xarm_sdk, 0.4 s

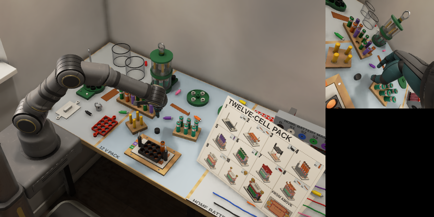R 450 -278 943, 0 0 -100, 93 37 0, 15, tips 13 20 104, 13 59 105, 5 37 61. Base. Camera -459 -913 2029, 60 40 -69, 56 -83 0
arm.set_servo_cartesian([450.4, -277.7, 942.6, 179.9, 0.1, 111.9])
arm.set_gripper_position(160)
arm.move_thumb(12.6, 20.0, 104.3)
arm.move_index(12.9, 58.9, 105.4)
arm.move_middle(5.5, 36.6, 61.1)
base.move(0.0, 0.0, 0.0)

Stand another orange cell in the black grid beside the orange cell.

arm.set_servo_cartesian([532.1, -207.0, 940.3, 180.0, 0.1, 131.3])
arm.set_gripper_position(162)
arm.move_thumb(12.9, 20.4, 104.3)
arm.move_index(12.8, 58.3, 105.4)
arm.move_middle(5.4, 36.7, 61.7)
